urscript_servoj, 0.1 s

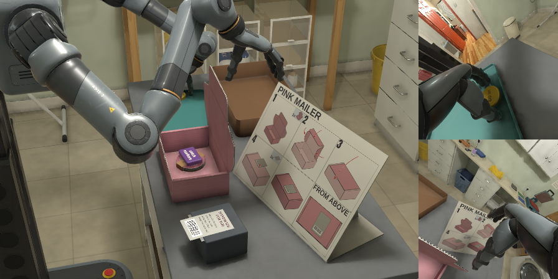R joints 34 42 -21 123 34 -100 45, 571 -191 373, -1 -1 -100, 100 0 -1, 96, tips 17 -13 122, 29 106 123, 6 107 125, -18 107 121. L joints 51 49 -80 63 97 -92 -159, 475 373 20, 0 0 -100, 100 0 0, 74, tips 17 -2 124, 28 -92 125, 6 -92 125, -17 -92 121. Torso joints 781. Base. Camera 176 -1414 1044, 19 81 -56, 97 -23 -1
servoj([0.5855, 0.7365, -0.3631, 2.1437, 0.5965, -1.7534, 0.7822]) # right
rq_move(0) # right
set_thumb([0.017, -0.013, 0.122]) # right
set_index([0.029, 0.106, 0.123]) # right
set_middle([0.006, 0.107, 0.125]) # right
set_ring([-0.018, 0.107, 0.121]) # right
servoj([0.8888, 0.8581, -1.3908, 1.0937, 1.6853, -1.5989, -2.7813]) # left
rq_move(59) # left
set_thumb([0.017, -0.002, 0.124]) # left
set_index([0.028, -0.092, 0.125]) # left
set_middle([0.006, -0.092, 0.125]) # left
set_ring([-0.017, -0.092, 0.121]) # left
set_torso([0.781])
set_base([0.000, 0.000, 0.0000])

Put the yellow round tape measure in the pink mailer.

servoj([0.5867, 0.7360, -0.3643, 2.1417, 0.5964, -1.7529, 0.7821]) # right
servoj([0.8889, 0.8555, -1.3908, 1.0884, 1.6829, -1.5966, -2.7837]) # left
rq_move(58) # left
set_thumb([0.017, -0.001, 0.124]) # left
set_middle([0.006, -0.091, 0.124]) # left
set_base([0.000, 0.000, 0.0002])
